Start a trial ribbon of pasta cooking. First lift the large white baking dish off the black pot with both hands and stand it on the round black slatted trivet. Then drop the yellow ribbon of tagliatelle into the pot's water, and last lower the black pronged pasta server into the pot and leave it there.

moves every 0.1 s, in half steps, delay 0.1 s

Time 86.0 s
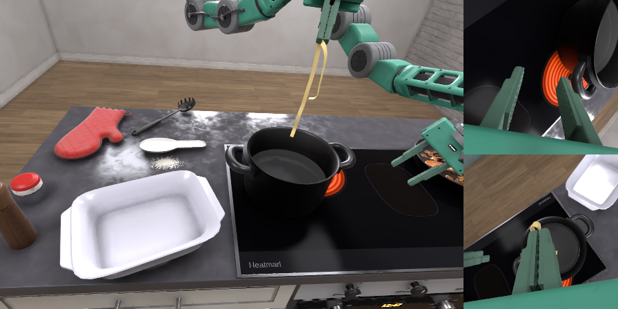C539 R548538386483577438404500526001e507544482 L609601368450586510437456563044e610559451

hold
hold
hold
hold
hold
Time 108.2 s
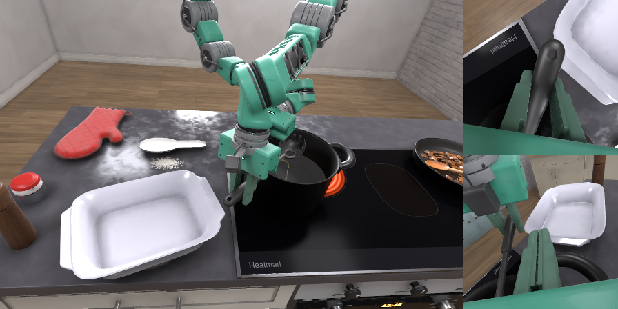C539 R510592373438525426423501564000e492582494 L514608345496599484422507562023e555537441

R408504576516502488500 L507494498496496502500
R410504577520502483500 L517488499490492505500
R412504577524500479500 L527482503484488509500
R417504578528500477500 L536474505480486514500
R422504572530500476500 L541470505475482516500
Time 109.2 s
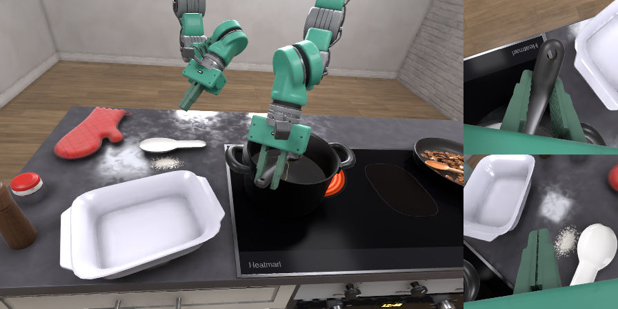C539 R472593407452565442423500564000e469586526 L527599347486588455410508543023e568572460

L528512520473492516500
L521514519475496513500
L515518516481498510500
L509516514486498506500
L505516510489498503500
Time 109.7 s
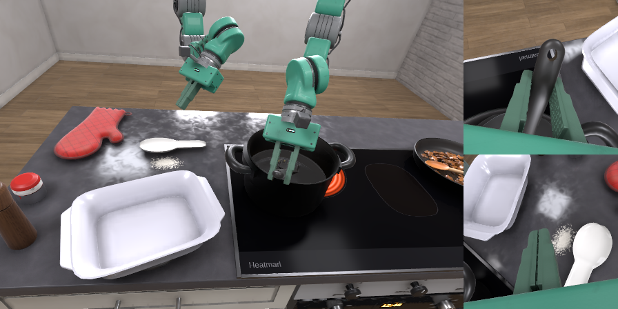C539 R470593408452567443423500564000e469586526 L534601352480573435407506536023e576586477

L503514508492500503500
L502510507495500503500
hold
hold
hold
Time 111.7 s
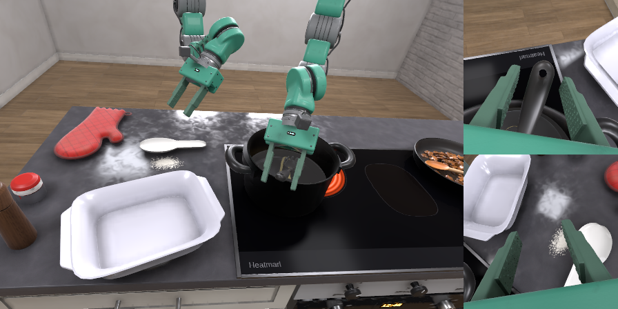C539 R470593408452567443423500564055e469586526 L535604353478569431406505535055e578589483

L507482519
L512462538
L517446553
L521428561
L521418564
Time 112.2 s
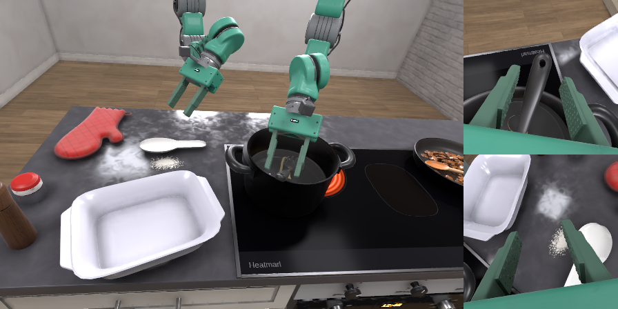C539 R470593408452567443423500564055e469586526 L537597360478568430406505535055e579590487

L521412561
L519414557500500500500
L517424550
L514442539
L508464524
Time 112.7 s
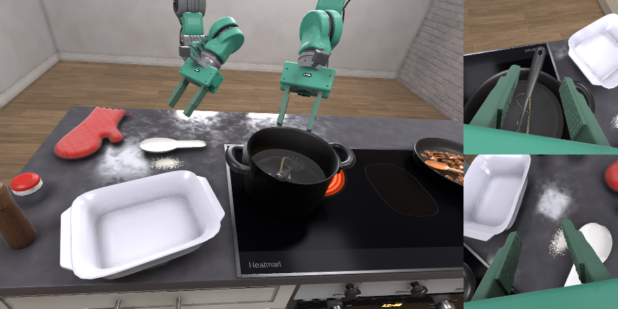C539 R470593408452567443423500564055e469586526 L542575376478568430406505534055e580589491

hold
hold
L500500500
hold
hold
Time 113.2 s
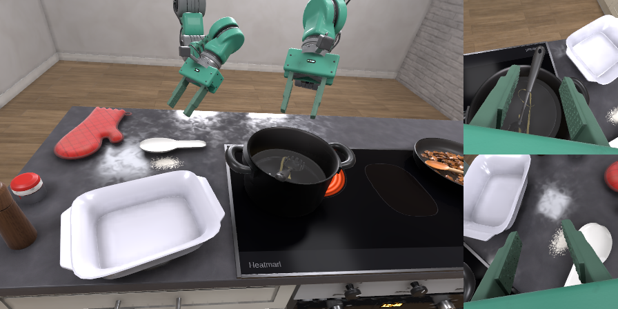C539 R470593408452567443423500564055e469586526 L543572378478568430406505534055e580589491

hold
hold
hold
hold
hold
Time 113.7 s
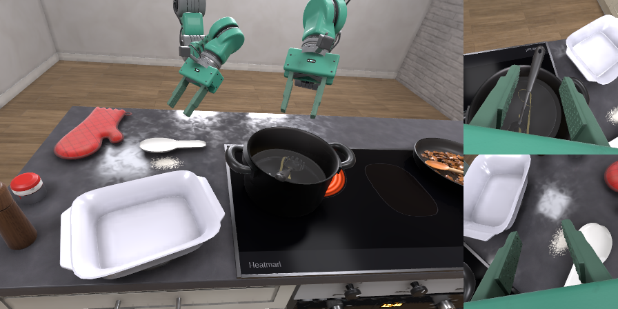C539 R470593408452567443423500564055e469586526 L543572378478568430406505535055e580589491

hold
hold
hold
hold
hold
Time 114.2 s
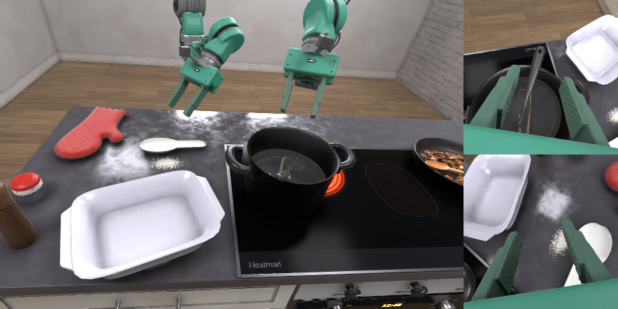C539 R470593408452567443423500564055e469586526 L543572378478568430406505535055e580589491

hold
hold
hold
hold
hold
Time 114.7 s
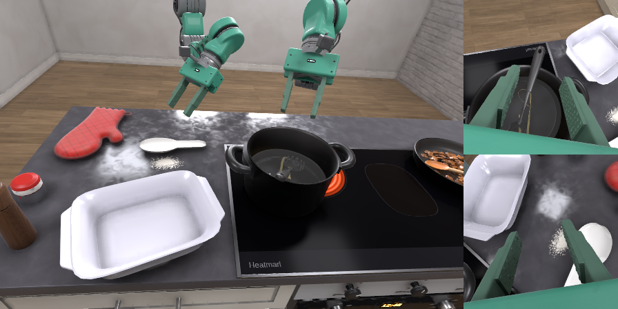C539 R470593408452567443423500564055e469586526 L543572378478568430406505535055e580589491

done
